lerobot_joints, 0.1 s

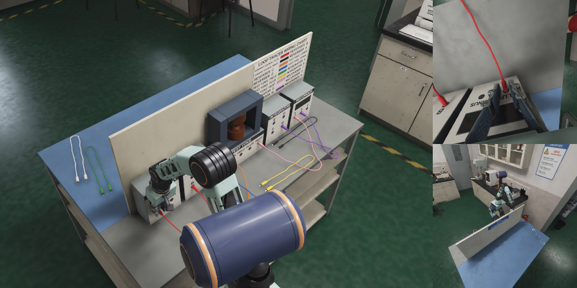R joints 6 22 3 117 -1 28 -1, 511 -22 913, 22 0 -98, 1 100 0, 24. Torso joints 332. Base. Camera -254 390 2096, 52 -49 -70, -68 -73 0
{"j1.pos": 6.0, "j2.pos": 21.7, "j3.pos": 3.5, "j4.pos": 117.4, "j5.pos": -1.3, "j6.pos": 28.5, "j7.pos": -1.1, "grip.pos": 17, "t1.pos": 332.2, "forward.pos": 0.0, "left.pos": 0.0, "turn_left.pos": 0.0}

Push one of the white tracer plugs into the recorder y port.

{"j1.pos": 1.8, "j2.pos": 17.1, "j3.pos": 2.4, "j4.pos": 120.7, "j5.pos": -2.8, "j6.pos": 27.3, "j7.pos": 4.4, "grip.pos": 20, "t1.pos": 332.2, "forward.pos": 0.0, "left.pos": 0.0, "turn_left.pos": 0.0}
